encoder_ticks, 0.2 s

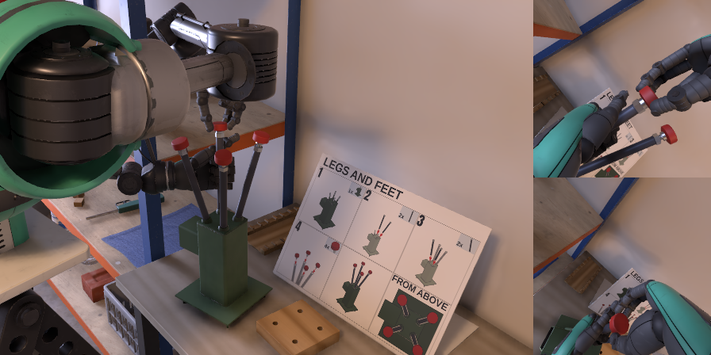R joints 84 -2 -93 68 55 -88 79, 514 85 390, -15 -13 -98, 98 -17 -13, 27, tips 13 25 124, 23 66 125, 6 68 125, -9 41 57, -22 41 52. L joints 27 36 -66 81 52 25 96, 507 18 316, 23 -96 16, -96 -20 18, 0, tips 63 -98 78, 23 -43 56, 5 -45 53, -12 -44 53, -28 -41 60. Torso joints 438. Base. Camera -284 -741 897, 66 58 -48, 66 -75 1
3002,2031,986,2824,2672,1051,2944,27,13,25,124,23,66,125,6,68,125,-9,41,57,-22,41,52,2356,2455,1299,2966,2634,2330,3144,0,63,-98,78,23,-43,56,5,-45,53,-12,-44,53,-28,-41,60,438,0,0,2048

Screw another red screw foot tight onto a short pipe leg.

3000,1989,982,2778,2658,988,3025,29,15,24,124,23,68,125,6,69,125,-10,41,57,-21,41,52,2342,2455,1319,2983,2645,2301,3111,0,65,-95,80,23,-45,56,5,-47,53,-12,-45,51,-28,-41,58,438,0,0,2048
